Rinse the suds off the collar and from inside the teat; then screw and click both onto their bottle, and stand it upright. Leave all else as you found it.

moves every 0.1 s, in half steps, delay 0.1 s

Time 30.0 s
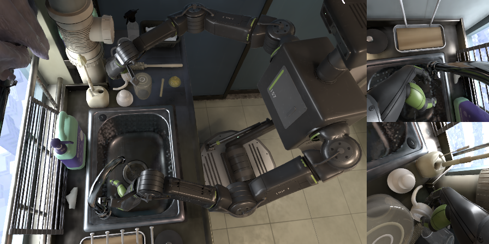C564 R455740415524583550410538480025t515525624i524566625m506564625r490540567l479539559e527684443 L462732289434557549487427567043t515482625i524424625m507424625r490460566l479461560e563710279

Rt500499500i500496500m501500500
Rt500501500i499500500m500499500
Rt501510498i499497499m500496498r500500498l500501499
Rt502519495i499494498m499492497r500500497l501500497
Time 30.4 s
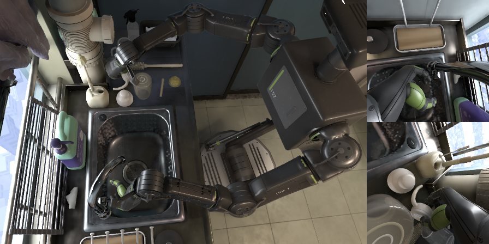C564 R455740415524583550410538480023t515525625i523564625m506563626r490540566l479539559e527684443 L462732289434557549487427567043t515482625i524424625m507424625r490460566l479461560e563710279

Rt502522494i499490497m499490496l501500497
Rr500500497l501501497
Ri499489497m500491496r500500497l501500497
Rt500519494r500500497l500500498
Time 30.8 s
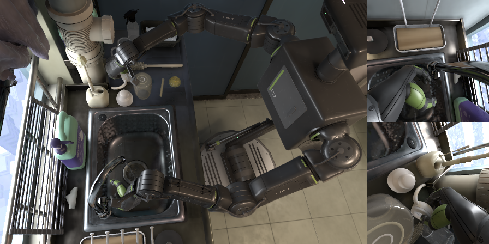C564 R456740416525583550410538480017t516529624i523562625m506560625r490540563l479540556e527684443 L462731289434557549487427567043t515482625i524424625m507424625r490460566l479461560e563710279

Rr500500497l500500498
Rt500520493i499491497m499493497r500500497l500500498
R503494500
R510478502r500501498l500501498
